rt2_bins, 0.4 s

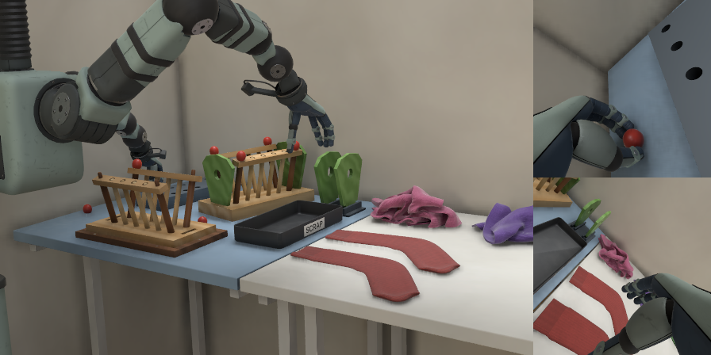R 503 -358 252, -1 0 -100, 100 0 -1, 81, tips 13 -10 103, 18 89 104, 3 90 105, -11 90 102. L 675 436 19, 0 1 -100, -85 -53 -1, 20, tips 12 -21 105, 20 -55 106, 5 -54 106, -8 -34 55. Base. Camera -658 -1449 531, 67 71 -21, 72 -70 -4

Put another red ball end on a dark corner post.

0 128 128 128 128 128 128 0 128 128 128 128 128 128 128 128 128 128 128 128 128 128 128 128 128 128 247 129 119 126 128 132 127 128 129 127 128 128 126 128 128 128
